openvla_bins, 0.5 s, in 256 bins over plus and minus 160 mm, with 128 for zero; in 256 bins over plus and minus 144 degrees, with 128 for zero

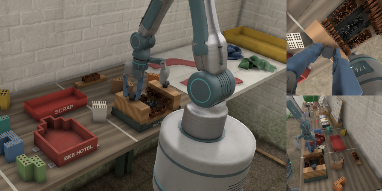R -29 2 1466, -11 88 47, 98 18 -10, 36. Base. Camera 843, 11 -87 -48

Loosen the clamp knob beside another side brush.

126 123 136 132 98 112 70 128 128 128
